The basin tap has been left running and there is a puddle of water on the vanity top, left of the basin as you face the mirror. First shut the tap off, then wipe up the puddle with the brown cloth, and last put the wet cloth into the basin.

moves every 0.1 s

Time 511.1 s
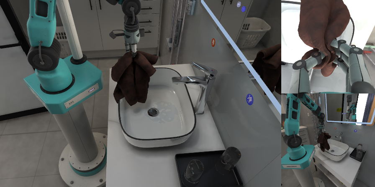C547 R490634440500600500475500597010t500490619i519509622m500515623r481509622

R494500554500497500500
R494500553500497500500
R495500554501497500500r500489495
R495500554501497500500
R494500554
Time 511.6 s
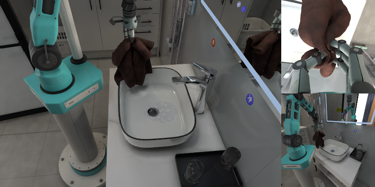C547 R487634469500600500470500595010t500490619i519509622m500515623r481509622

R494503554500498500500
R495508552500497500500
R495515550500497500500
R495523546501497500500
R496533542
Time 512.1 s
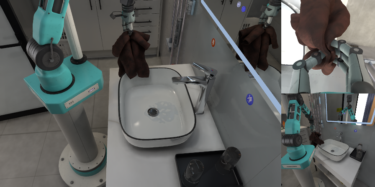C547 R484643497500600500466500594010t500490619i519509622m500515623r481508622

R497540533
R498546523i500488495
R499550515
R500552508
R500553503r500489495
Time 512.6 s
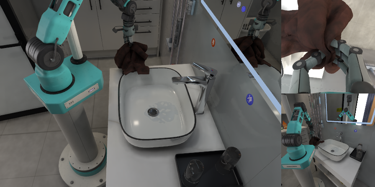C547 R483669506500600500466500594010t500490619i519508622m500515623r481508622

R500554501500499500500
R500554500
R500551500
R500547500
R500537500
